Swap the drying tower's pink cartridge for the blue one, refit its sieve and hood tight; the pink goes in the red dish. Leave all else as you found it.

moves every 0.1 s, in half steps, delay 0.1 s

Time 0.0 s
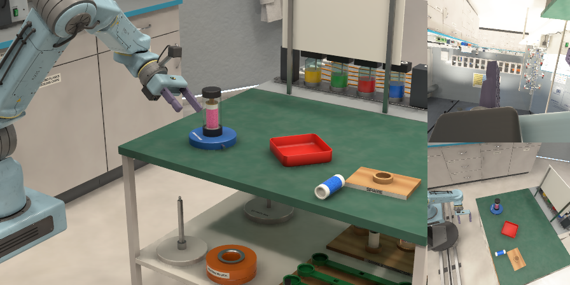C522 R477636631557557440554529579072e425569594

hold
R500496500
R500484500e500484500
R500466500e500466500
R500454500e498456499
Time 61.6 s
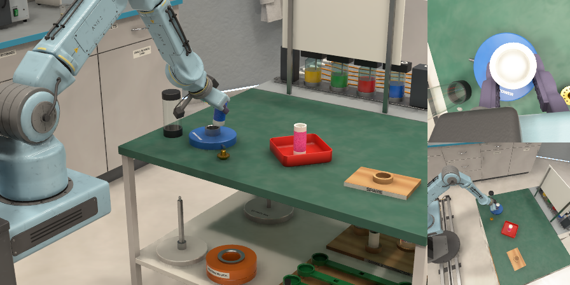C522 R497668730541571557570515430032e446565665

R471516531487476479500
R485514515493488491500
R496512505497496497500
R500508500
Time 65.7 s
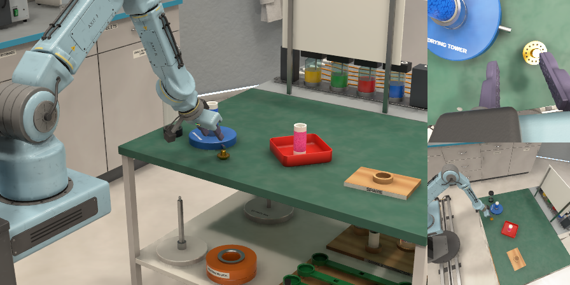C522 R492682706538583541573500431044e443565667

R513526464493506506500
R505514483497504503500
hold
hold
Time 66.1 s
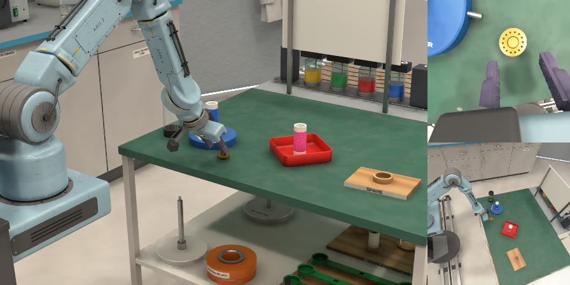C522 R494687699537586536570500428044e448568666

hold
hold
R507504503
R513508505
R523512508
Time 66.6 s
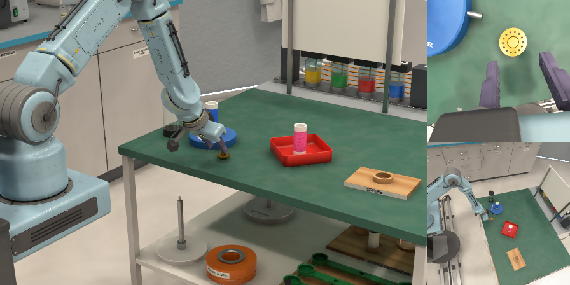C522 R494687699537586536570500428044e448568666

R528516510
R527516509
R521516507
R513508501
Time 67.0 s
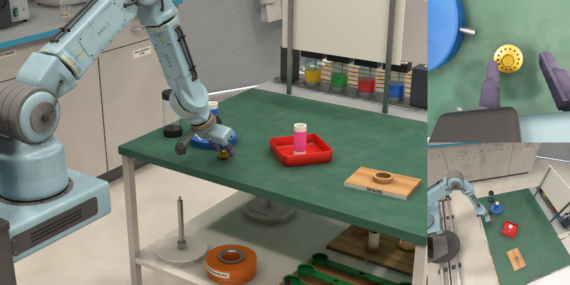C522 R499691701537586536570500428044e452572666

R507504499
hold
hold
R500500500500500500460
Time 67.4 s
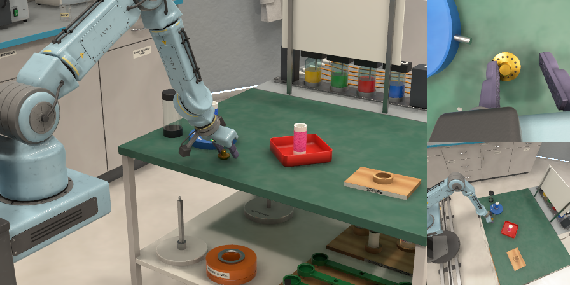C522 R501692701537586536570500428044e454573666

R500500500500500500460
R500500500500500500460
R500500500500500500468
hold
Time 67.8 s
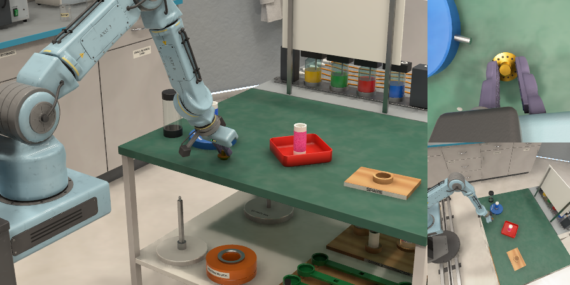C522 R501692701537586536570500428013e454573666

hold
hold
hold
hold
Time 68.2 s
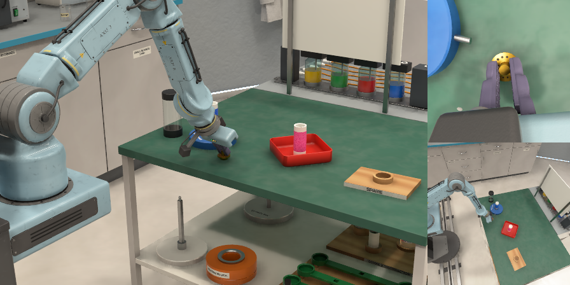C522 R501692701537586536570500428012e454573666

hold
R500490500
R499478502
R497462507500498500500
R496448516
R495434528500496500500
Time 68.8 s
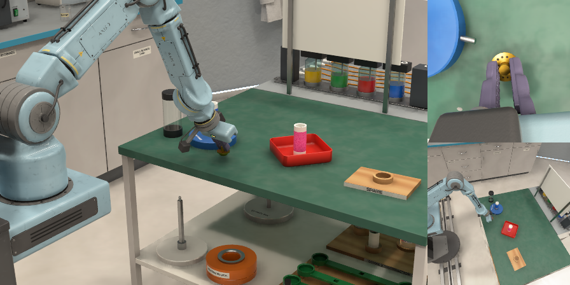C522 R501687702537586536570500429012e453570664

R491428542500494500500
R488430554499492502500
R485432561500490500500
R484434567500490500500
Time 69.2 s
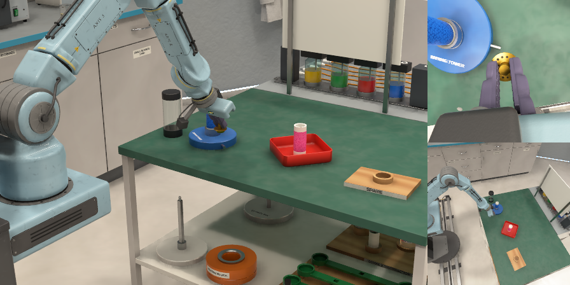C522 R499673710535586538573500432012e449561659

R483444571500490500500
R485456572500490500500
R483468566500488500500
R485486555500490500500
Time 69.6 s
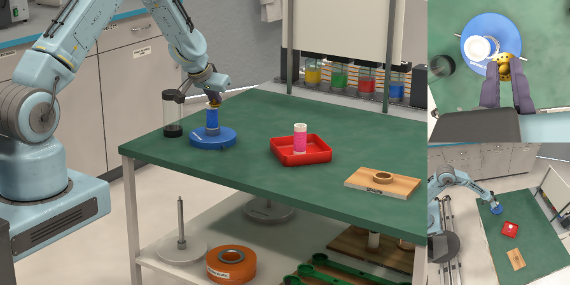C522 R496660725532586540578500437012e447558658

R492502538
R496510520500498500500
R497510507
hold
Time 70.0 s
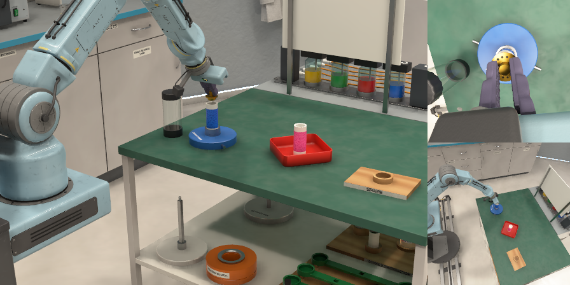C522 R494660734530586541581500441012e447561661

R500502500
hold
hold
R500502500
R500506500
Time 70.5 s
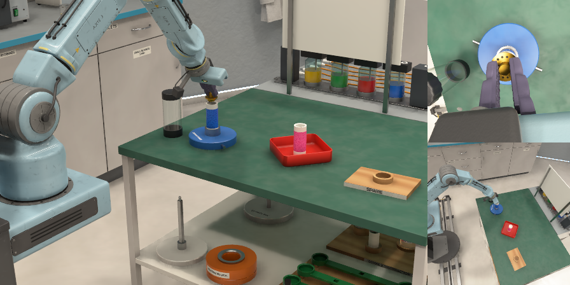C522 R494660734530586541581500441012e447562662

R500510500
R500514500
R499514497
R500512500
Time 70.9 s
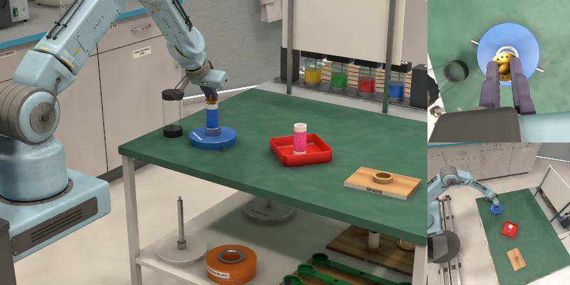C522 R494663734530586541581500441012e447563662

R500510500
R500508500
hold
R500502500500500500500
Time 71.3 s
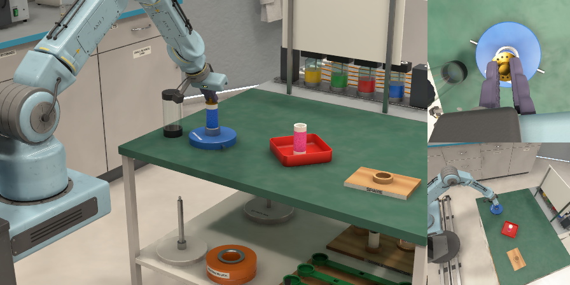C522 R494664734530586542581500441012e447564663

R500502500
hold
R500502500500500500514
hold
hold
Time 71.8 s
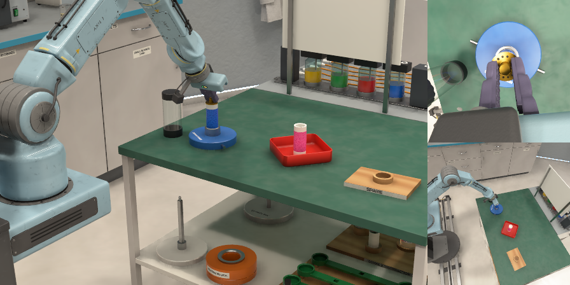C522 R494665734530586542581500442019e447564663

hold
hold
R498496499
R494492498
R490484498498498499500
